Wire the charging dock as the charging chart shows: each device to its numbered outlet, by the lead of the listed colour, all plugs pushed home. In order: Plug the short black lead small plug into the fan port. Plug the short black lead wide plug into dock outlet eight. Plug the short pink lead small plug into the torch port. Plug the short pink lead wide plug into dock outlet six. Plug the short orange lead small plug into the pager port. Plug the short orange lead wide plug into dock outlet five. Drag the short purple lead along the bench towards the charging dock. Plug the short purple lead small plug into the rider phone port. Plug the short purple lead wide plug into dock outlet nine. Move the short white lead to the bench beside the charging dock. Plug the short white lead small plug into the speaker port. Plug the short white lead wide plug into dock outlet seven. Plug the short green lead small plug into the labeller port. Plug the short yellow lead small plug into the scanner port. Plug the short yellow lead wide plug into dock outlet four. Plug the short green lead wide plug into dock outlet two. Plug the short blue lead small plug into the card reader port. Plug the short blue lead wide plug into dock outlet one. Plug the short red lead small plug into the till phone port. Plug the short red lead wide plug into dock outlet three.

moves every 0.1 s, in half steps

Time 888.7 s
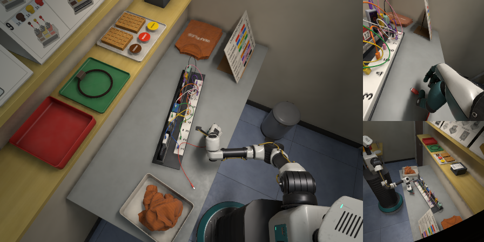C563 R548824397475593525562495579012t517528607i518566608m506543574r490540566l478539560e623778347

R499510496516528536500
R499506496509516522500
hold
hold
R499496499500500500500
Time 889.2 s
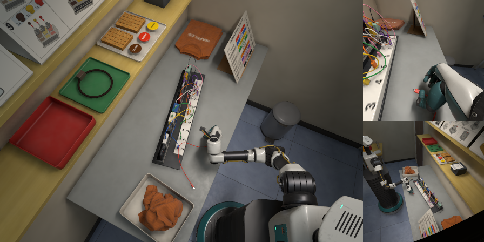C563 R548826397465588533569500572012t517528607i518566608m506543574r490540566l478539560e625780344

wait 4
R497498500
hold
hold
hold
R497498497501500501500t500501500i500499500
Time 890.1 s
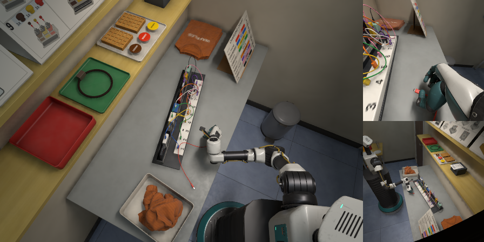C563 R548826398465588533569500572012t517528607i518566608m506543574r490540566l478539560e624780344

Rt500503499i500497499m500500499r500500499l501500499
R500496497t500501500i500499500m500501500l501500500
Rt500503499i500497499m500500499
Rt500501500i500501500m500500501
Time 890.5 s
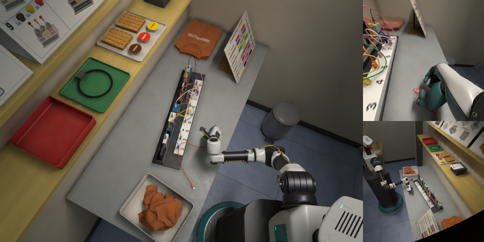C563 R548826398465587534569500572010t517529606i518564608m506544574r490540566l479539559e625780344

R499498499i499500500
Ri500501500
Rt500499500
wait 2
R496516501
R493536504500502500500
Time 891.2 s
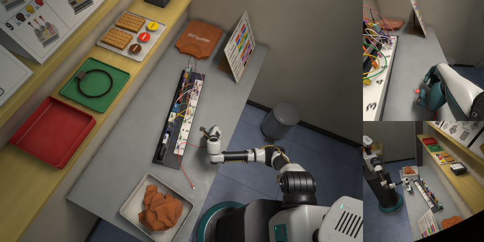C563 R547826398465587534569500572009t517530606i518564608m506543575r490540566l479539559e624781344

R491548505
R491544505501502499500
R494538503
R497528500500502500500
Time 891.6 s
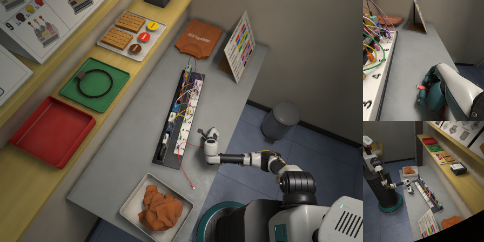C563 R546836399466588534570500571009t517530606i518564608m506543575r490540566l479539559e620785338

R500514497
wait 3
R499498499
hold
hold
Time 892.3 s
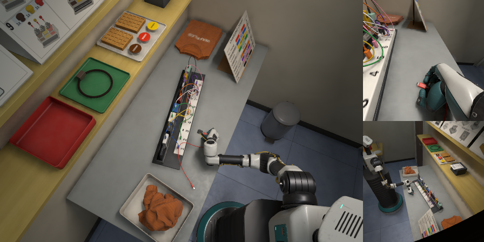C563 R546838399466587534571500571009t517530606i518564608m506543575r490540566l479539559e619786337

hold
Rt500505500i500495500
hold
hold
Ri500495500
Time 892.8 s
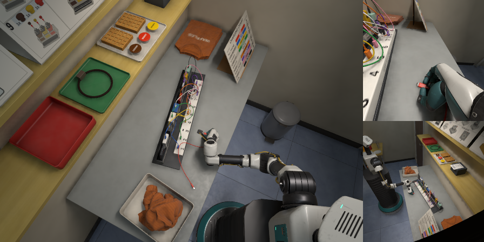C563 R546838399466587534571500571003t517534606i518560608m506543575r490540566l479539559e619786337

Ri500495500
Rt500497500i500499500
Rt500500499i500499498m500500499
Rt501503498i501497497m500500497r500500497l500500497
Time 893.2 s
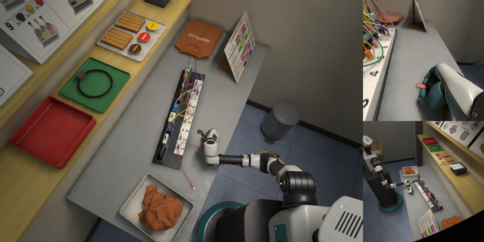C563 R546838399466587534571500571003t517533606i518558607m506543574r490540566l479539559e619786337

Rt501505498i501495498
Rm500500497r500500497
Rm500500497r500500497l501501498
Rm500500497l501501498
Rt500503499i501497498m500500497r500500497l500501498
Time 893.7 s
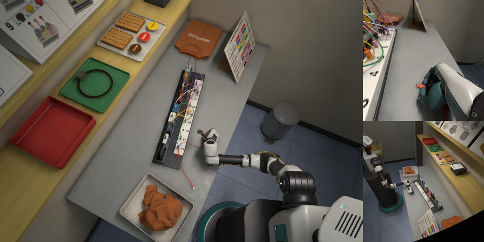C563 R546838399466587534571500571002t518534606i519557608m506543570r490540561l479540555e619786337

Rt499501500i500498499m500500497r500501498l500500498
Rm500501498l500500499
hold
Rm500500501r500501500
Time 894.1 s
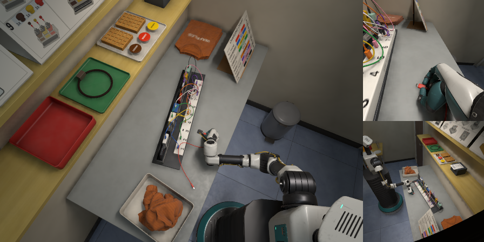C563 R546838399466587534571500571002t518534606i518557608m506544567r490541559l479540554e619786337

hold
hold
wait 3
Rt500502499i501497499l500500501
Rt500503499i501496499m500501499
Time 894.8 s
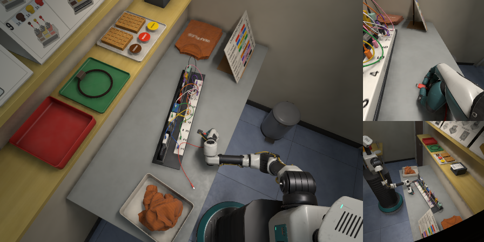C563 R546838399466587534571500571002t518534606i519557608m506543568r490541560l479540554e619786337

Ri501496498l500501500
Rl500500499
Rm500500499r499500499
hold
hold
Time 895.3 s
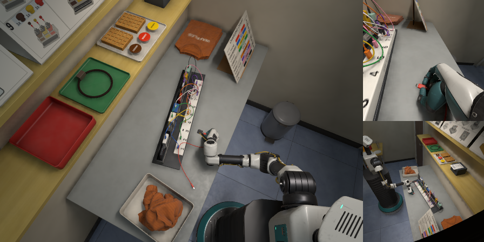C563 R546838399466587534571500571002t518534606i519557608m506544566r490541559l478540554e619786337

R499490499
R499482499t500504498i500496498m500500499r500501499l501501499
R499476499t500505498i500495498m500500498
R500476500r500501498
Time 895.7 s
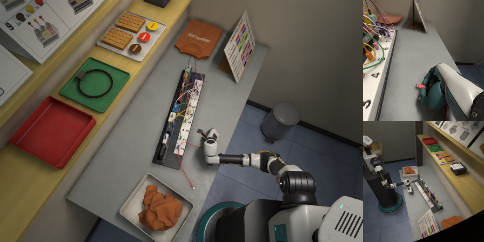C563 R546836399466588534571500571002t517534607i518557608m507544565r490542558l479541553e619785338

R500476500l500500499
R499478499
R499484499
hold
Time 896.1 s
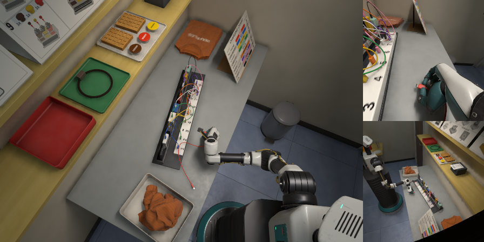C563 R546832399466587534571500571002t517534607i518557608m507544564r490542557l478541552e620784340

hold
R500498497
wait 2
R499470493500484482500t501506497i501495497m500501499
R498444486498468464500i501494496r500501499l500501499
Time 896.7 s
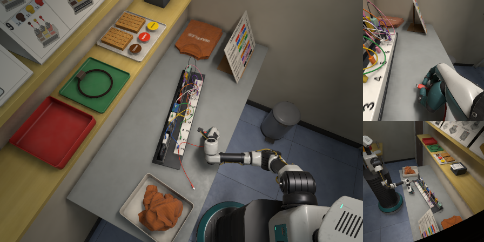C563 R546831399468589533569498573002t517534607i518557608m507544564r490542557l478541552e621784340

R495428480497458455500
R494432476494458454500t501507496m500500499
R492436470491454457500t500506497
R489440464490452458500i501495497
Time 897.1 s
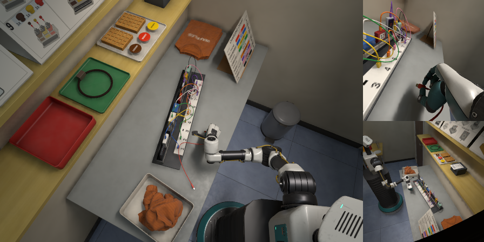C563 R546818394488597523541484590003t518534607i518557608m507545563r490543556l478542551e621780345

R488450460487452461500t500504498i501497498m500500501
R486454454484450464500m500500502r500499501l501499501
R483460451483448467500m500499502r500499502l501499502
R482464447483448469500m500499502
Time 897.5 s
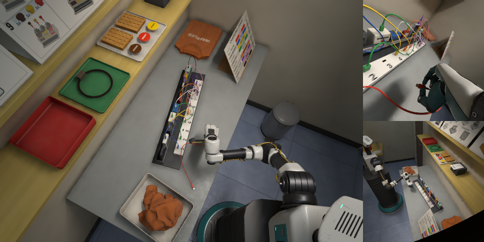C563 R544809385507599512504488599002t517534607i519557608m507545564r490542557l478541552e619778348

R479468446482446471500
R478468445482444474500
R477468448484442476500
R477468448485444481500
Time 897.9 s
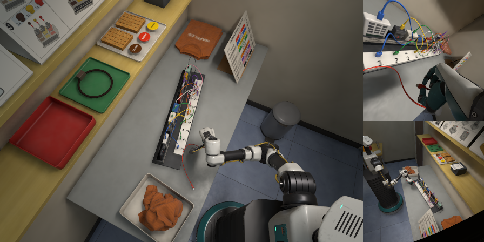C563 R541803375522597506466502594002t517534607i519557608m507544565r490542558l478541553e616779348

R476468449487442482500
R475468448487440482500
R473470449488438484500
R473470449488438487500
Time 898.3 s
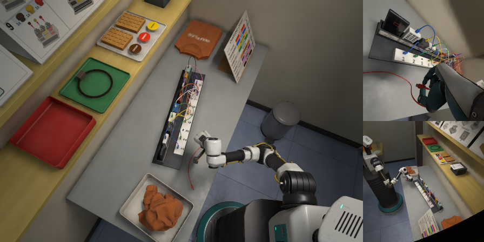C563 R536797365531595509432515572002t517534607i519557608m507544565r490542558l478541553e612779347

R472472450491440490500i500496498
R470472454492440491500
R465472458493438493500t501505498m500500499
R465470464496436496500i501495498m500501499r500500499l500500499
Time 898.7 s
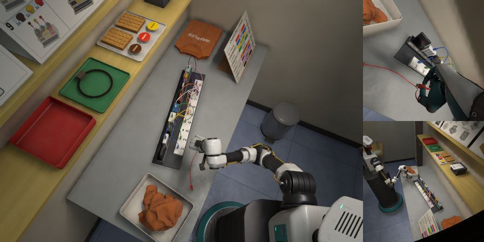C563 R531792357532593517410524537002t517534607i518557608m507544565r490542558l478541553e606780346

R462470470499436499500t501506497m500501498r500501498
R460470477500436500500i501495497
R457472485503438500500i501494497l500501499
R454472490504438502500t500507496i501493496m500500499
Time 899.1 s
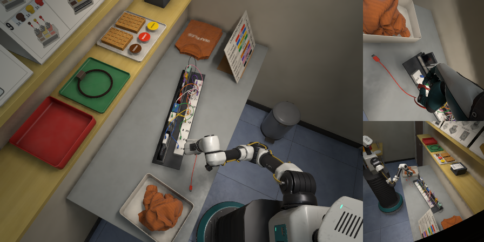C563 R523787353523593529403525495002t518534607i518557608m507545563r490543556l478541552e601778348

R451474493505438506500t501508496
R449474497507438507500
R446478500507438510500
R448482501507442510500
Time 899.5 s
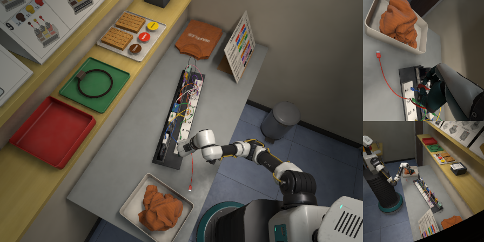C563 R512782353504592539413523456002t518534607i518557608m507545563r490543556l478542551e596774351

R455488503505450512500
R463490504504460510500
R477494502501476507500
hold
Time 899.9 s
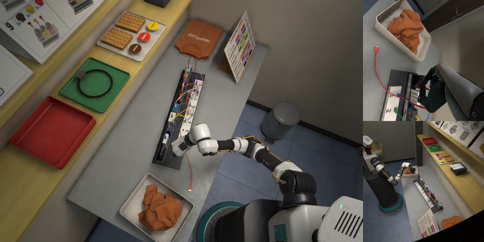C563 R504781354487591541427519434002t518534607i518557608m507545563r490543556l478542551e593771353

Rt500507497i501494497
Rt500504498i501496498
Ri501497498m500500501r500500501l501499501
Rm500500502r500499501
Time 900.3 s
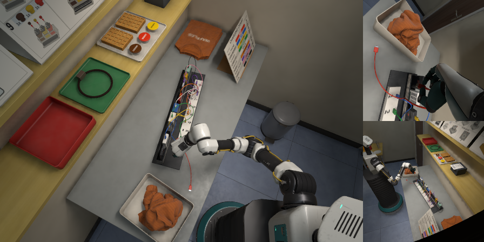C563 R503781354487591540428519434002t518534607i519557608m507545563r490543556l478542551e594771353

Rr500499502
Rm500499502l500500501
hold
hold
R480500505502484509500i500496498
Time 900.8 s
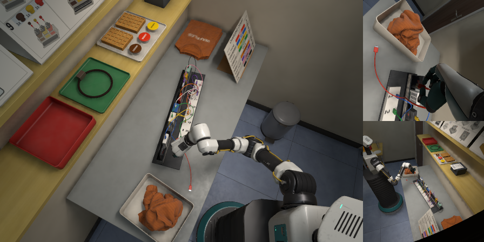C563 R503781354487591540428519434002t518534607i519557608m507544565r490542558l478541553e594771353

R461506511505466514500t500505498m500501499r500500499
R448510514505456520500t500505497i501495497l501500499
R447512513503458521500t500506497i501494497m500501498r500501498
R448514514504462526500t500507496
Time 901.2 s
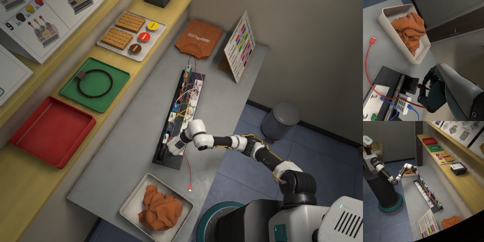C563 R494783357466587536445513418002t518534607i519557608m507545564r490542557l479541552e592769354

R448514514503466530500t500508496i501493496l500501499
R450516513503470530500t501509495i502492495m500500499
R450518513501474531500t501510495i502491495
R457518509503480530500t501509496
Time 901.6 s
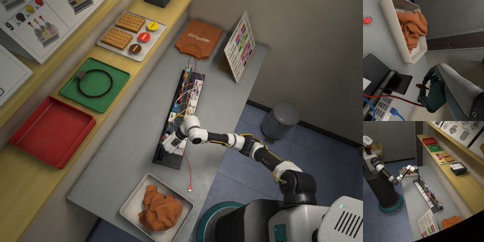C563 R482787360443577528462505408002t517534606i519557608m507545563r490543556l478542551e591769354

R466514507503486527500t501508496i501492496
R480506502502492517500t501507497i501493497r499500499
R494500500501496507500t500505498i500495498
R501496499
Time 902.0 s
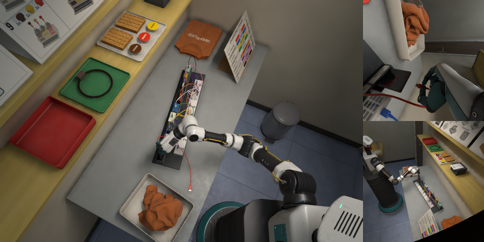C563 R477789361432569524468502405002t517534607i519557609m507545563r490543556l478542551e590770353

hold
Rm500500501r500500501
R500496497
hold
hold
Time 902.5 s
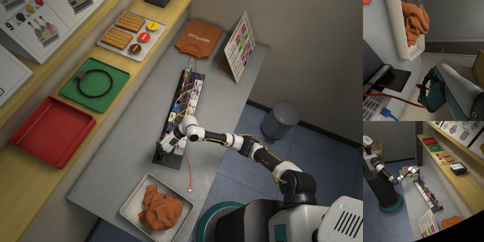C563 R477789361432569524468502405002t517534607i518557609m507545564r490543557l478542551e590770353

hold
hold
hold
R504496496
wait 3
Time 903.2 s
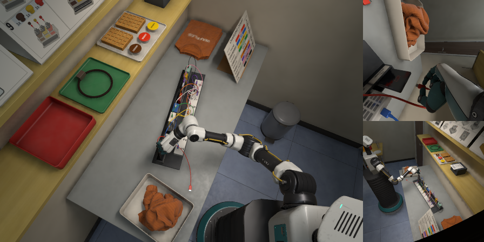C563 R477789361432569525468502405002t517534607i518557609m507545564r490543557l478542551e591770354

R503510495496496496500
R505522493492494494500
R505528493492494494500
R504526496496496496500
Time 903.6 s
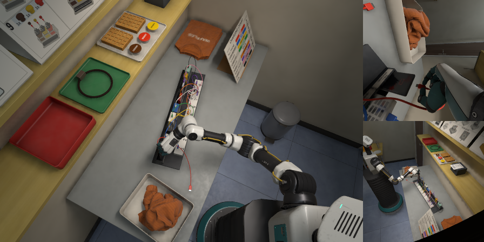C563 R478793360434573519471499404002t517534607i518557609m507545564r490543557l478542551e590770353

R503516497
hold
hold
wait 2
R500498497
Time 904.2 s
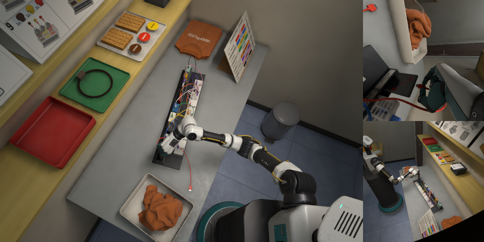C563 R478795360434573519471499404002t517534607i518557609m507545564r490543557l478542551e589771352

R500502497
R500504497
R500504497
hold
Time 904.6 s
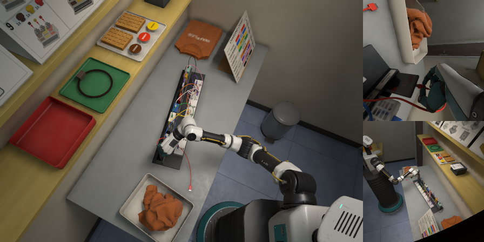C563 R478796360434573519471499404002t517534607i518557609m507545564r490543557l478542551e589771352

hold
hold
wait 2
R501496499
hold
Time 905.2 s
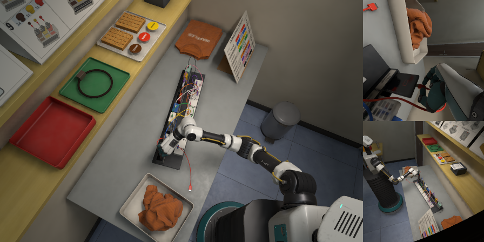C563 R478796360434573519471499404002t517534607i518557609m507545564r490543557l478542551e589771352

R504496499
hold
hold
R501498499
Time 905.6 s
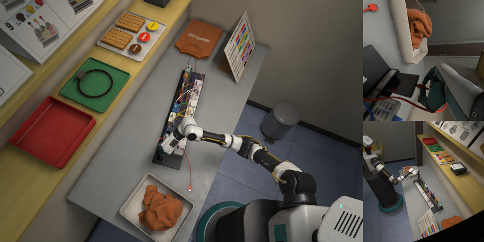C563 R478796360434573519471499404002t517534607i518557609m507545564r490543557l478542551e589771352

hold
hold
hold
hold
R502498496
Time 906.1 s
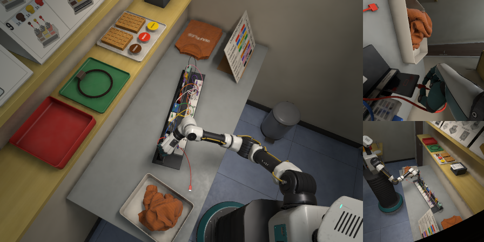C563 R478797360434573519471499404002t517534607i518557609m507545564r490543557l478542551e589771352

hold
hold
R501498499
hold
R501498499500500503500t501506497i501494496
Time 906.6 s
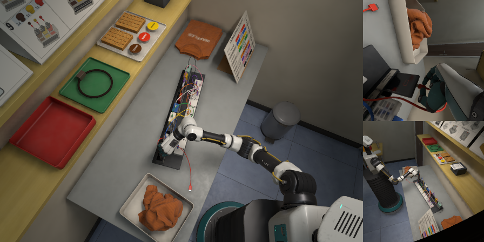C563 R478797360434573519471499404002t517534607i518557609m507545564r490543557l478542551e589771352

R503498497502500509500t501507497i501493496r500500499
R506498497504500513500t502508496m500500499
R506498497505500514500t502509496i502491495
R506498497505500514500t502510495
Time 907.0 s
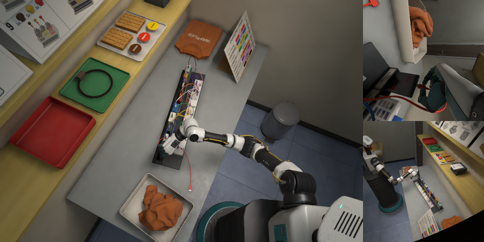C563 R479797360429568520471498404002t517534607i518557609m507545563r490543556l478542551e593771353

R504500496503500516500t502511495i502490494
R504500496504500513500
hold
hold
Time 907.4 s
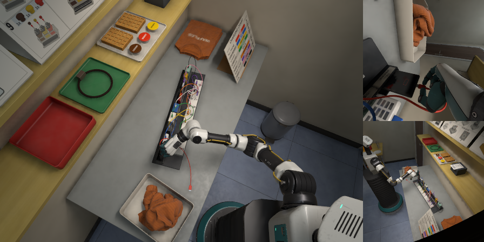C563 R479796360424561521472498404002t516534607i518557609m507545563r490543556l478542551e597771354

hold
hold
hold
hold
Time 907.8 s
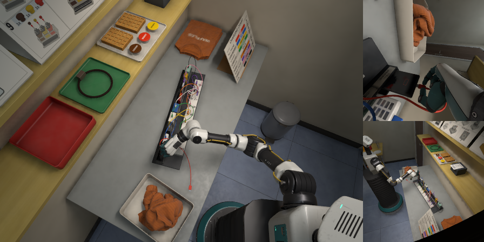C563 R479796360424561521472498404002t516534607i518557609m507545563r490543556l478542551e597771354

hold
hold
hold
hold
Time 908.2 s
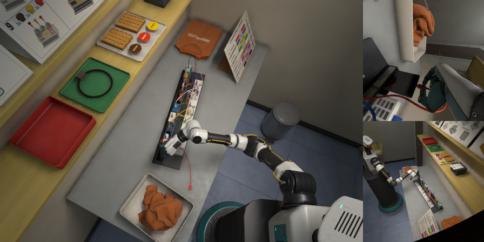C563 R479796360424561521472498404002t516534607i518557609m507545563r490543556l478542551e597771354

hold
R501498499503500506500
R503500497502500511500
R506502497505500514500
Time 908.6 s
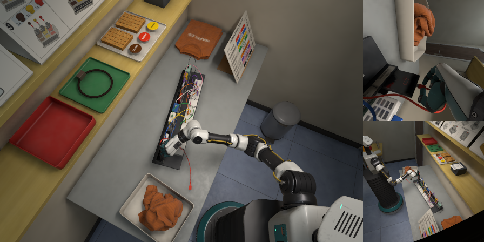C563 R479796360422558522472498404002t517534607i518557609m507545563r490543556l478542551e599771355

R506502497505500514500
R503502497504500510500
R503504497501498507500
hold
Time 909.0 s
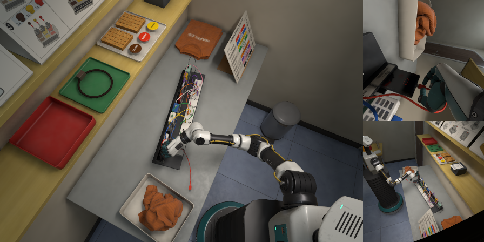C563 R480797360418552523472498404002t516534607i518557609m507545563r490543556l478542551e602771355

hold
R499500499
hold
hold
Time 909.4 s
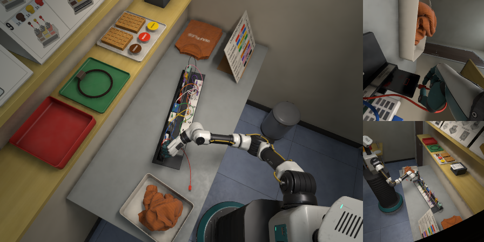C563 R480797360417551522473498404002t516534607i518557609m507545563r490543556l478542551e602771355

hold
hold
hold
hold
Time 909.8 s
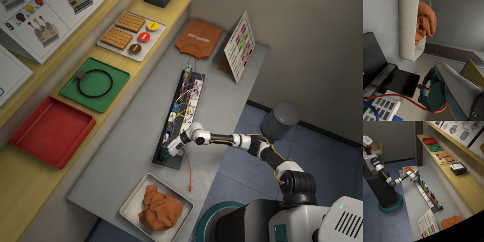C563 R480797360417551522473498404002t516534607i518557609m507545563r490543556l478542551e602771355

hold
hold
hold
hold
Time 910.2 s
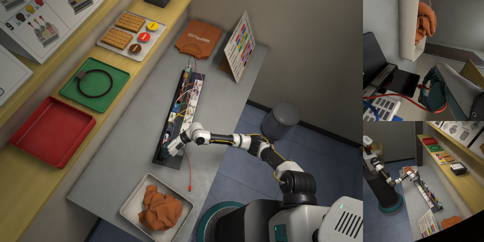C563 R480797360417551522473498404002t516534607i518557609m507545563r490543556l478542551e602771355

hold
hold
hold
hold
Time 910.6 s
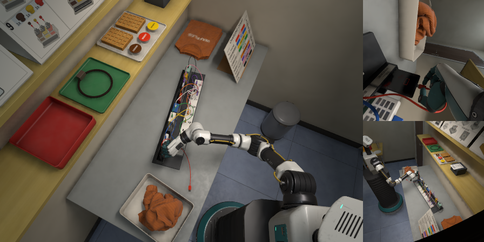C563 R480797360417551522473498404002t516534607i518557609m507545563r490543556l478542551e602771355

hold
hold
hold
hold
